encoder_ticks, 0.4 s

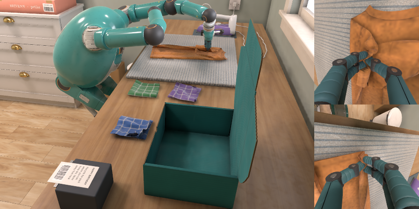R joints 131 45 -69 123 99 -66 12, 347 107 817, -7 47 -88, -11 87 47, 0, tips 0 -12 144, 12 0 145, -12 -1 145. L joints 141 28 -96 45 -87 107 -41, 661 100 815, 2 45 -89, 11 -89 -45, 0, tips 0 6 145, 12 -6 147, -12 -6 147. Torso joints 231. Base. Camera 710 -1481 1382, -19 83 -53, 98 22 0
3544,2562,1268,3449,3172,1298,2185,0,0,-12,144,12,0,145,-12,-1,145,3657,2365,953,2560,1059,3263,1576,0,0,6,145,12,-6,147,-12,-6,147,231,0,0,2048

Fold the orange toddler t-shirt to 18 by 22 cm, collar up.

3518,2578,1270,3471,3145,1328,2186,0,0,13,129,12,-19,133,-12,-20,133,3657,2365,953,2560,1059,3263,1576,0,0,-25,125,12,20,132,-12,19,132,231,0,0,2048
